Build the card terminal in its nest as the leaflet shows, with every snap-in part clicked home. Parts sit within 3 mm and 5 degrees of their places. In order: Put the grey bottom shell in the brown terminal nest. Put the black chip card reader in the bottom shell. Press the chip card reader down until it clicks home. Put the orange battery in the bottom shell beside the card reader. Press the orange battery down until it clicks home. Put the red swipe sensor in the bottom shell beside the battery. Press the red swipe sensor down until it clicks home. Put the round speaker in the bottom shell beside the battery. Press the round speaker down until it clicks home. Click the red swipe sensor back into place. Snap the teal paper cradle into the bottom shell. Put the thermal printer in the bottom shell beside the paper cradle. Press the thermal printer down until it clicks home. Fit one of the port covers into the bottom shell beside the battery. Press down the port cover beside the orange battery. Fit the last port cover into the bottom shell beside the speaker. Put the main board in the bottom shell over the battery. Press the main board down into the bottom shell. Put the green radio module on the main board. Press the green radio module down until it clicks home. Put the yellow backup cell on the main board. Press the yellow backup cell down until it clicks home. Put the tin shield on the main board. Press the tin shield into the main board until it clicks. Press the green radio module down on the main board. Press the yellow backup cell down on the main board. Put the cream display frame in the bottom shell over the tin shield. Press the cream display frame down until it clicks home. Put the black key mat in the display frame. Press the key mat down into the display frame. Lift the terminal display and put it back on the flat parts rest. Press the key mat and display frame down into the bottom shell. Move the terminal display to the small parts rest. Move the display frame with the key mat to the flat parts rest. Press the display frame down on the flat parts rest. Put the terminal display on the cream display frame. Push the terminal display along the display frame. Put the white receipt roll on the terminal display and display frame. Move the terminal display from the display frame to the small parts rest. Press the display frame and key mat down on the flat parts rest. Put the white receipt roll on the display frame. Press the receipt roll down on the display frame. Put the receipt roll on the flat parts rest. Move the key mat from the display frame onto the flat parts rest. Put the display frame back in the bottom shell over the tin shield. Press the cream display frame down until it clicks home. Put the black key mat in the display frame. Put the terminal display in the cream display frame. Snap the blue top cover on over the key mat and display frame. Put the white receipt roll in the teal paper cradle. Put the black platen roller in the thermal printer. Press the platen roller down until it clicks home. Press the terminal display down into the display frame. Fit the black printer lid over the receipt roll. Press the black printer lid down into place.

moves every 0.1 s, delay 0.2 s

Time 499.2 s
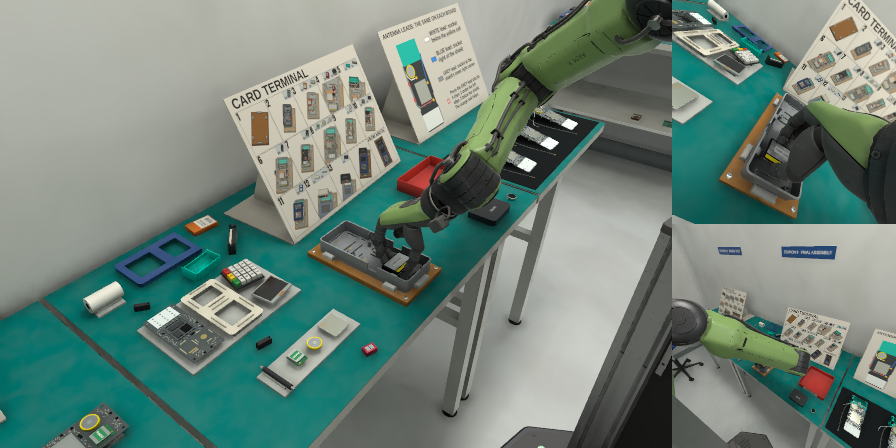C535 R527646431500600501422499562029t516523624i524566625m506566626r490543556e585579479

Re500502501
R500502500
hold
R500501500
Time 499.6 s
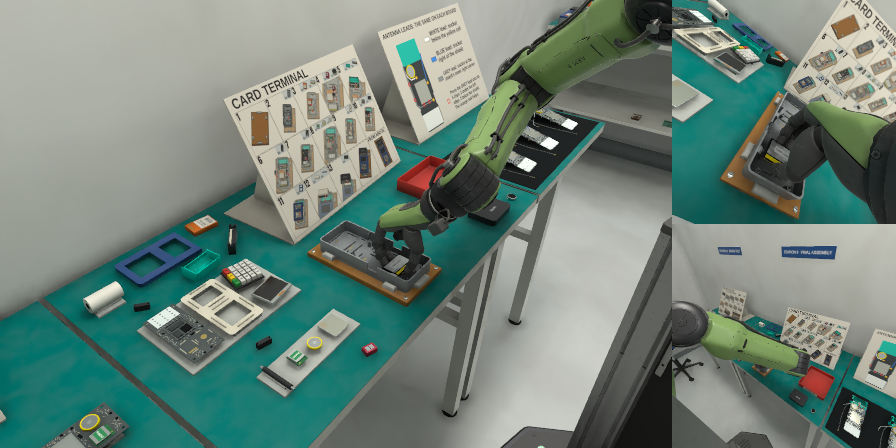C535 R527647431500600500422499562029t515522624i524566625m506566626r490543556e585580479

hold
hold
R500500500
hold
Rt500518496
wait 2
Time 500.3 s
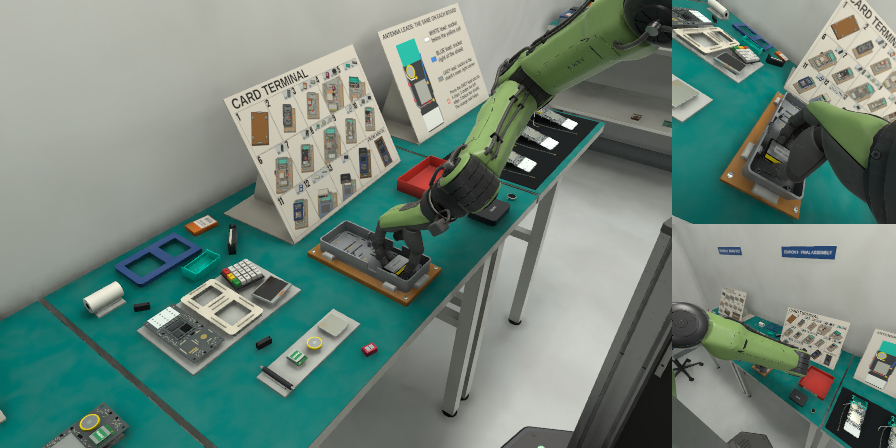C535 R527647431500600501422499562029t515522624i524566625m506566625r490543556e585580479

Rt501511498i499495499m500496498
Rt501501500i500499500m500499500
Rt501499500i500502500m500501500
Rt501498500i500503500m500503500
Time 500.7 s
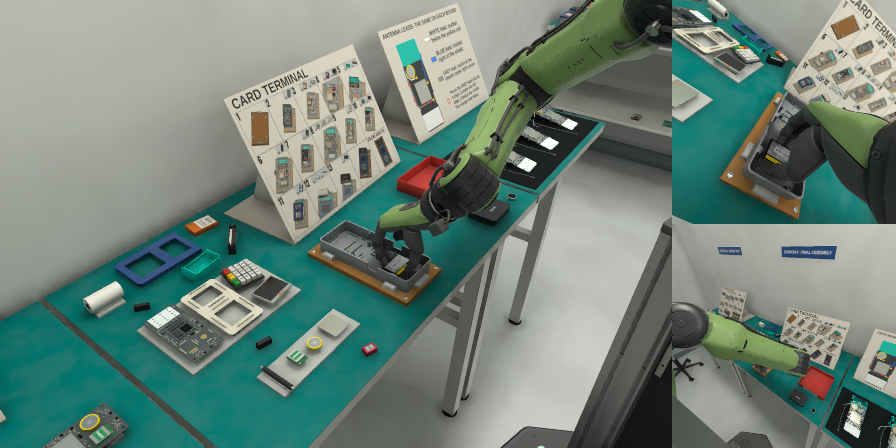C535 R527647431500600501422499562029t514522624i524566625m506567625r490543556e585580479

Rt500497500i500504500m500504500
Rt500497500
Rt500496500m500502500
Rm500502500
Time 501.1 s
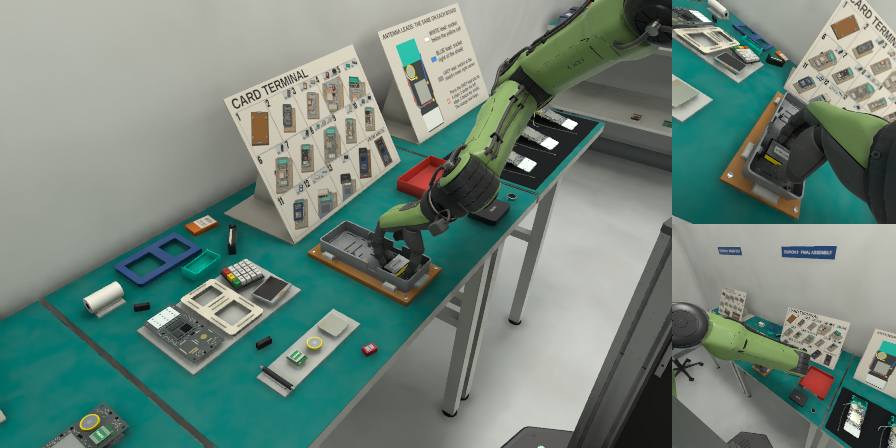C535 R527647431500600501422499562035t515520624i524570625m506570625r490543556e585580479

Rt500496500
Rt500495500
hold
Rt500495500
hold
R500499500t500498501
R500497500t500503501
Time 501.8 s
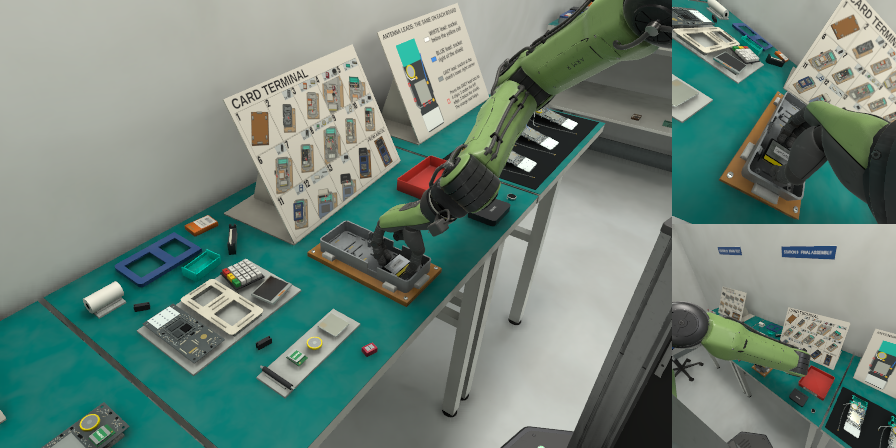C535 R527647431500600501422499562039t515517624i524571626m506572625r490543556e585580479

R500494500501500501500t500504500i500502500m500502500r500499502
R500491500t500504500r500498506
R499489501501500502500m500501500r500497507
R499488502502500502500t500502500r500499506
